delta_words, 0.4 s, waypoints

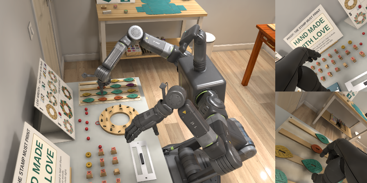R -184 1031 1322, 0 100 3, -5 -3 100, 30, tips 15 16 125, 15 77 126, 6 44 75, -10 40 66, -22 39 60. L 45 792 731, -3 100 0, 98 3 17, 96, tips 15 12 123, 21 -106 124, 4 -106 125, -13 -107 122, -28 -104 102. Base. Camera 1898, 2 62 78, 100 -3 0

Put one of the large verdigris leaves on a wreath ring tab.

R right 2 down 31 away 4 close 1t500500500i500499500m500500500r500500500l500500500 L right 1 up 2 away 1 tipaway 0 B500500500
